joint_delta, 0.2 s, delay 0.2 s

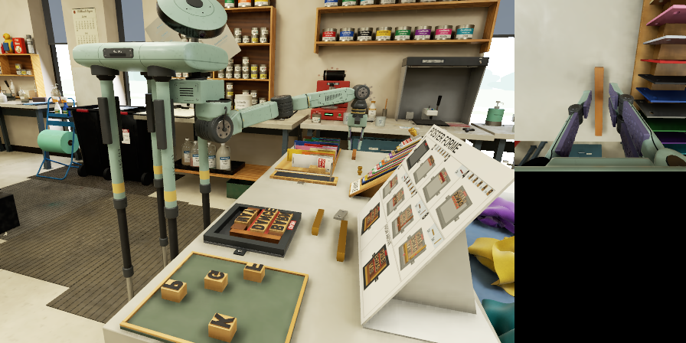R joints -63 100 85 45 86 100 107, 743 440 53, 0 0 -100, -100 0 0, 29. Torso joints 618. Base. Camera 750 -1104 365, -29 91 -29, 95 31 2

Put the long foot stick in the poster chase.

R497492502512503492496500 B500500500
